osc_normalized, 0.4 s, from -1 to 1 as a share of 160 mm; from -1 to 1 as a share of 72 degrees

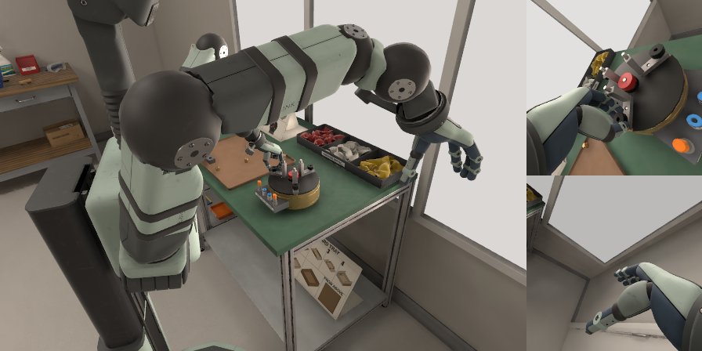R 525 -250 458, 0 0 -100, 100 0 0, 81, tips 13 -10 103, 18 89 104, 3 89 105, -11 90 102. L 420 406 111, 0 0 -100, -100 2 0, 15, tips 15 -25 104, 20 -52 105, 5 -53 105, -8 -36 47. Base. Camera 181 -624 762, 16 83 -54, 97 -23 -7

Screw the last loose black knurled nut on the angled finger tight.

[-0.001, 0.002, 0.001, 0.000, 0.000, 0.000, -1.00, 0.000, 0.000, 0.000, 0.000, 0.000, 0.000, 0.000, 0.000, 0.000, 0.000, 0.000, 0.000, 0.001, -0.009, -0.003, 0.000, 0.000, 0.000, 0.99, 0.001, 0.022, 0.012, 0.005, -0.011, 0.006, 0.003, -0.009, 0.007, 0.000, 0.000, 0.000, 0.000, 0.000, 0.000]
